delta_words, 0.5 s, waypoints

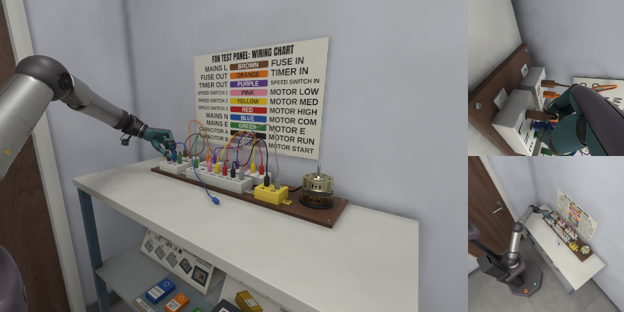R -244 231 895, 61 68 -42, 61 -5 79, 0, tips 13 38 124, 16 58 126, 7 45 63, -10 43 56, -22 42 51. Base. Camera 302, 0 25 97, 100 0 0

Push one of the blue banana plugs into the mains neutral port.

R left 1 down 12 near 2 tipnear 1t505528487i506470485m500500500r500500500l500500500 B500500500
